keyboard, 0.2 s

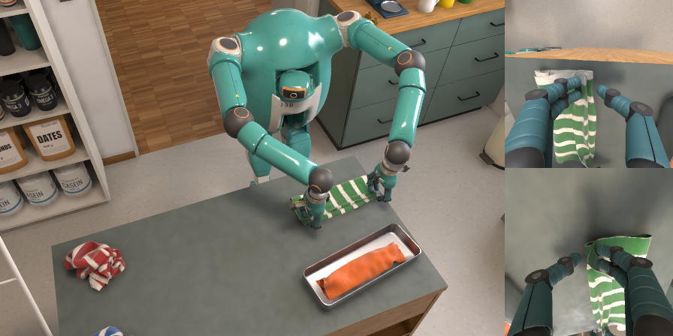R 177 1204 827, -4 99 14, -32 -14 94, 22, tips 0 -20 145, 12 19 146, -12 19 146. L 413 1203 929, -4 99 13, 32 13 -94, 22, tips 0 20 145, 12 -19 146, -12 -19 146. Base. Camera 2101, -1 76 66, 100 1 0

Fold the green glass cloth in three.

R> d3 s8 k3 l1 L> d3 s8 k3 l1
